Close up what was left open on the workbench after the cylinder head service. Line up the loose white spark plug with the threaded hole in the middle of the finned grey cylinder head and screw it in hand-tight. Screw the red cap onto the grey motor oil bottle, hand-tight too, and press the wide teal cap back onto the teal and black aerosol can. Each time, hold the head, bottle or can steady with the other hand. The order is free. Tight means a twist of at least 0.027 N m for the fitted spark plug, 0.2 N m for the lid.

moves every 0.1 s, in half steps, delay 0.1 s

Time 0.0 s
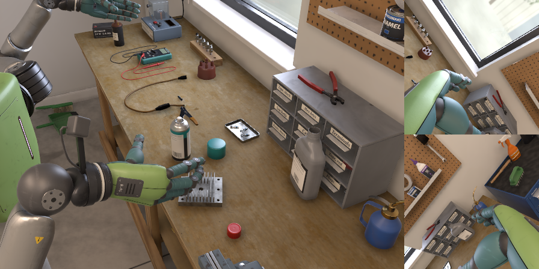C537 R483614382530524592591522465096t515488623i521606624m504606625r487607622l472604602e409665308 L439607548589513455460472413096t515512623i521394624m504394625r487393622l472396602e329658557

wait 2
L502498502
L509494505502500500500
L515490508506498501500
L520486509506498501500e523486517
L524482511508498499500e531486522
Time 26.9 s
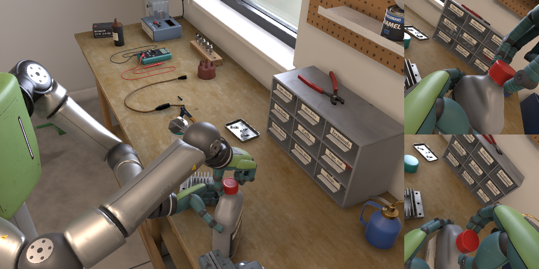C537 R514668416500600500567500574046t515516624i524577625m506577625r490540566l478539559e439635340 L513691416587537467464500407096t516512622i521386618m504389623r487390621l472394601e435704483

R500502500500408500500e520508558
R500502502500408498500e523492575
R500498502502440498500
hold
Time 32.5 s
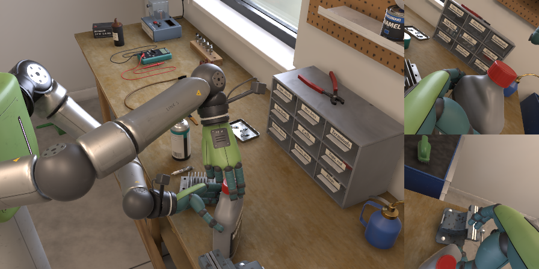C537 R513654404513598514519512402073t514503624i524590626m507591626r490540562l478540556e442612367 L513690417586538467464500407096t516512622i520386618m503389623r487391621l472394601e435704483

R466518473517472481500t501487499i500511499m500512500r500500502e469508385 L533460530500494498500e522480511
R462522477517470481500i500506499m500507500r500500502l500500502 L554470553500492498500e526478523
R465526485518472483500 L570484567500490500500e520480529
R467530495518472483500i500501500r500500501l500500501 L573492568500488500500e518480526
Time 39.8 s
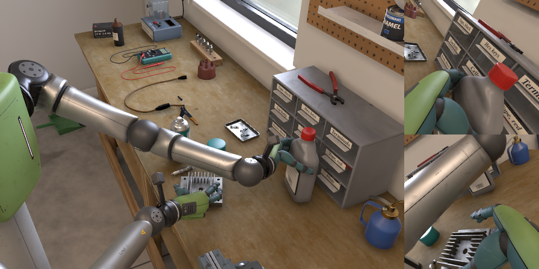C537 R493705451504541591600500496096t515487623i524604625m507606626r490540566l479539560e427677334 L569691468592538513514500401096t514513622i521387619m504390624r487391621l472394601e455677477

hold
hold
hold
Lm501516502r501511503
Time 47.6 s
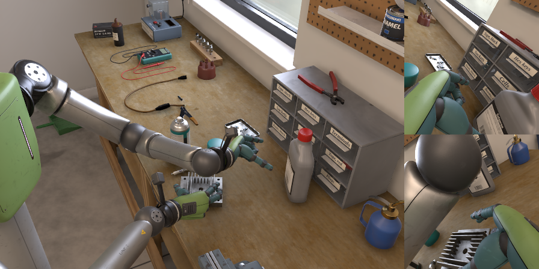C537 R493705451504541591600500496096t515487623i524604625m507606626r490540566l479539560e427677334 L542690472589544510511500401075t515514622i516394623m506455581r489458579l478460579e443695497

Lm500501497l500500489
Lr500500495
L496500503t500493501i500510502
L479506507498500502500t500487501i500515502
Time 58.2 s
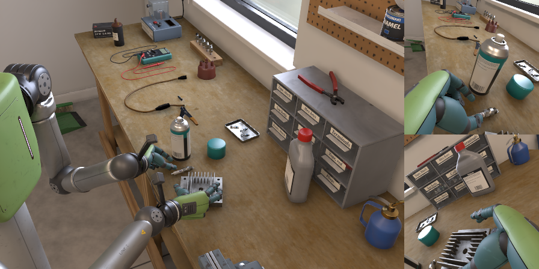C537 R493705451504541591600500496096t515487623i524604625m507606626r490540566l479539560e427677334 L472711485569567527536500407014t515474625i515433625m506456575r490460566l479461560e385726482

R510540511 L527534506500496500500
R507538507 L523536503
R505532505 L512532502
R502524502 L504524501
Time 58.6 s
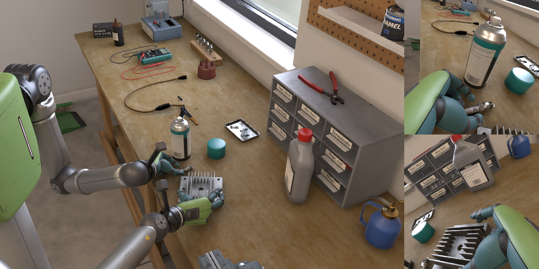C537 R495713453503541591600500496096t515487623i524604625m507606626r490540566l479539560e426682338 L477718486569567528538500407013t515473625i515433625m506456575r490460566l479461560e386726482

R500514500 L500514500
Lt500502500
Lt499503500
hold
Lt499504500
hold
Lt499505500
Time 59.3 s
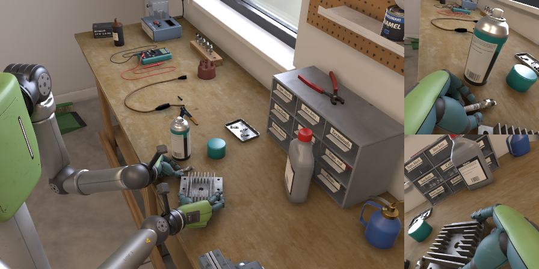C537 R495716453504541591600500496096t515487623i524604625m507606626r490540566l479539560e425684339 L477721487569567528538500407012t515472624i515433625m506456575r490460566l479461559e384726482

hold
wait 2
Lt500497499i500504499m500500499r500500499l500500499
Lt501492499i501508498m500500497r500500497l500500498
Lt501490498i502510498l501500497
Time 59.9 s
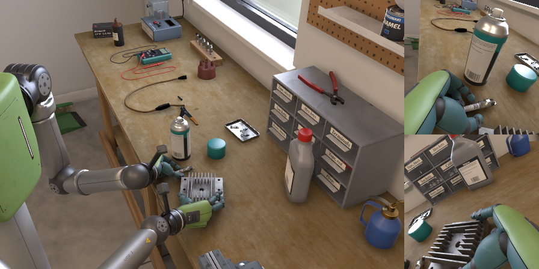C537 R495716453503541591600500496096t515487623i524604625m507606626r490540566l479539560e425684339 L477721487569567528538500407014t515474624i515434625m506456574r490460566l479461559e384726482

Li501506499m500500497r500500497l501499497
Lt499505502i499493502m500500502r500500502l500500502
Lt499508502r500500502
hold
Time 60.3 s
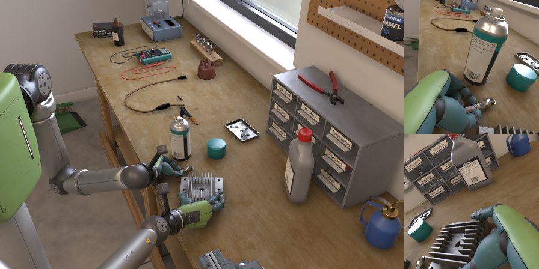C537 R495716453503541591600500496096t515487623i524604625m507606626r490540566l479539560e425684339 L477721487569567528537500407006t516468624i516438625m506456573r490460564l479461558e384726482

Lr500500501l500500503
Lt499503500
Li499498500
Ll500499501
Lt499502501i499498500l500499500
hold
Lt499501501
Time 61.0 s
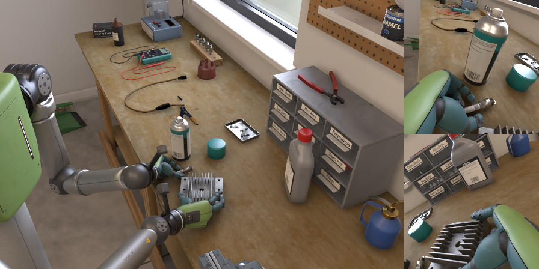C537 R495716453503541591600500496096t515487623i524604625m507606626r490540566l479539560e425684339 L477721486569567528538500407014t515474625i515433625m506456574r490460566l479461561e385726482

hold
hold
Ll500500499
hold
Lt499500499
hold
hold
Lt499500500
Ll500501500
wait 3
Lt499500500
hold
Lt499499500i500500501
Li501500500
Li501500500l501499499
Li500500499
Li499500500
hold
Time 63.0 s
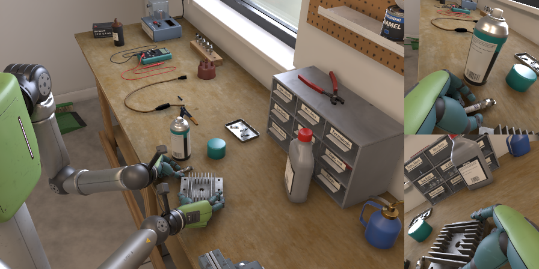C537 R495716453503541591600500496096t515487623i524604625m507606626r490540566l479539560e425684339 L477721486569567528537500407014t515473624i515433625m507456574r490460566l479460559e384726482

hold
Ll500500501
hold
hold
Ll500501501
hold
hold
Ll499500500
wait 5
Lt498499500i500501499l501499500
hold
hold
Li500499501
Li500499501
hold
hold
Lt499500500
Ll500501500
hold
hold
hold
hold
Ll500500499
hold
hold
Lt498500499
hold
hold
Ll500499501
hold
Lt498500500
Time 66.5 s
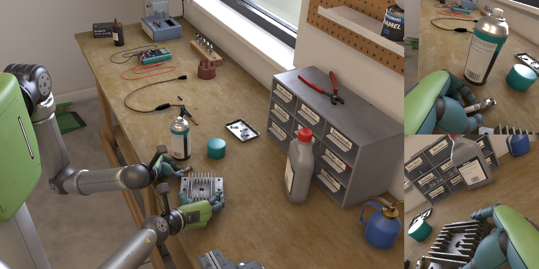C537 R495716453503541591600500496096t515487623i524604625m507606626r490540566l479539560e425684339 L477721486569567528538500407013t515473624i515433626m506456574r490460566l479461560e384726482

hold
hold
hold
Lt499500501
hold
Ll500501500
hold
hold
hold
Lt498501500
Ll501500500
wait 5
Ll500499500
hold
hold
hold
hold
Lt499502499l499500501
hold
hold
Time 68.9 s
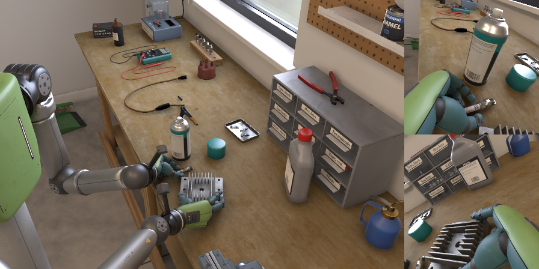C537 R495716453503541591600500496096t515487623i524604625m507606626r490540566l479539560e425684339 L477721486569567528538500407013t515473624i515433626m506456574r490460566l479461559e384726482

hold
hold
Lt499501501l501501500
hold
Lt499500501
hold
hold
Ll500500499
hold
hold
Ll500499500
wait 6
Ll500500501
hold
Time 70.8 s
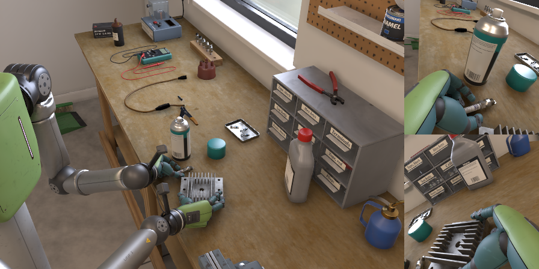C537 R495716453503541591600500496096t515487623i524604625m507606626r490540566l479539560e425684339 L477721486569567528538500407014t515473625i515433626m507456574r490460566l479461560e384726482

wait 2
Ll500501500
Rt500510502i500495501m500495500 Lt499495500i500506500
Rt500516502i500489501m500490500 Lt500494500
Rt500516501i500489500m500489500 Li500506500
Rm500489500 Lt500494500i501506500l500499500
Rt500499500i500505499m499501500 Lt499495500i500506500
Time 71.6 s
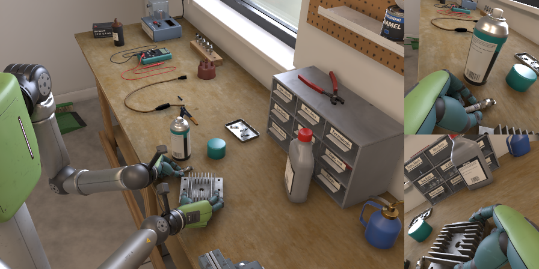C537 R495716453503541591600500496080t515501625i524595626m507597626r490540566l479539560e425684339 L477721486569567528538500407006t516469625i515439626m506456574r490460566l479462560e384726482

Rt500504501i500502501m499500500r500500499l500500499 Lt499495500i501507500
Rt500510502i499498502m499499500r500500497l501500497 Lt499494500
R500502500t500512501m500495500 Lt499495498i501506498
Ri500496501m500494500r500500497l501501497 Lt500490496i502510496m500500498r500499498l500500498
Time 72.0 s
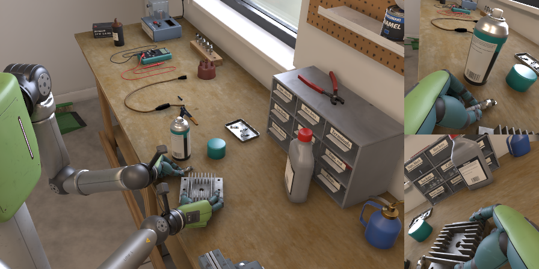C537 R495716453503541591600500496079t515502625i523596627m506597626r490540564l479539558e425684339 L477721486569567528538500407000t516465626i516443627m506456574r490460566l479461560e384726482

Ri500497500m500493500r500500497l501500497 Lt500486494i502513494m500500497r500500497
Ri500496500l500500498 L500492500m500500497r500500497l501500497
Rr500500497l500500498 L500474500i502513495m500500497r500500497
Rl500500498 L502458500502502502500t501491498i501510497m500500497r500500497l501499498e523498503
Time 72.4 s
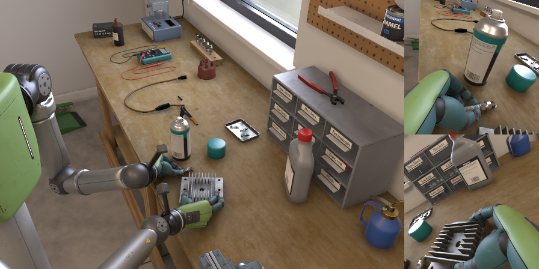C537 R495716453503541591600500496079t516503625i524596626m507597625r490540561l479539555e425684339 L477720487569567528538500407000t515464624i516444625m506456571r490460563l479461557e385726482

Rr500501497l500501498 L502452498509508505500t502495499i501507498m500500497r500500497l500500498e528498510
L505452495515514508500m500500497r500500497l500500498e527498516
L507458491518520510500t502492498i501508498m500500497r500499498l500500498
Rm499494500r500501498l500501499 L509464491522524511500t502491497i502509497m500500497l500499498
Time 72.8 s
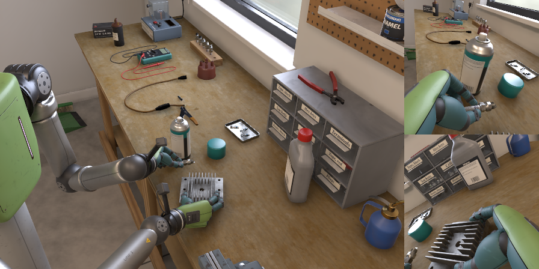C537 R495716453504541591600500496079t516502625i524596626m507597625r490541558l479540553e425684339 L478711486568568528532507405000t515465625i516444626m507456568r490460560l479460555e390725484

L507468491524526513500t502489497i502510496m500500497r500499498l500499498
L509470491524528515500t502488497i502512496m500499498
Rr499501499l500501499 L509472491522526515500t502487496i502513495m500499498r499499498l500499498
L509472491522526513500
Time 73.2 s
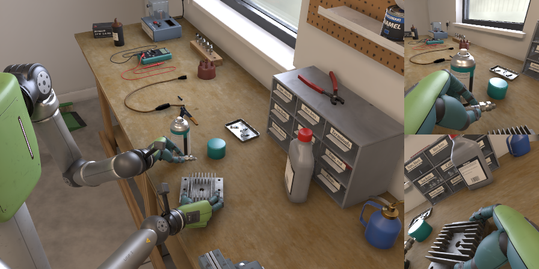C537 R495716453504541591600500496079t516502625i524596626m507596625r490542556l478541551e425684339 L480703484566571526509527404000t515464625i516444626m507455564r490459558l478459552e394724489

L508472489524528513500e519492536
L508472489522526513500r500499499e521492535
L509474491522526513500
L509474491524526513500e511494519
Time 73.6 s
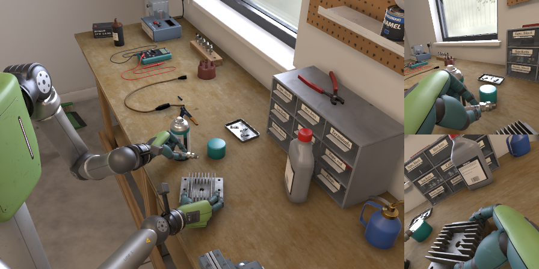C537 R495716453504541591600500496079t516502625i524596626m507596625r489542556l478542551e425684339 L481698482564573525489541410000t515464625i517444626m507455563r490458556l478458551e398723496

L507474491524526513500e498500502
L506476489522526513500e501500506
L507480491522526513500e506496515
L509480491524526513500e499500504
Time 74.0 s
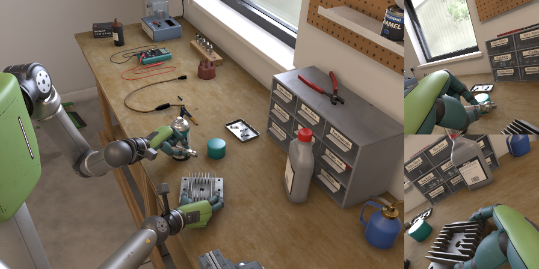C537 R495716453504541591600500496079t516502625i524596626m507596625r489542556l478542551e425684339 L483692479561575526464555425000t515464625i517444626m507455563r490458556l478458551e400722498

L508482489522526513500t503487495r500499500e498500502
L508486489522528513500e508496515
L509486491522526513500
L509488491524526513500
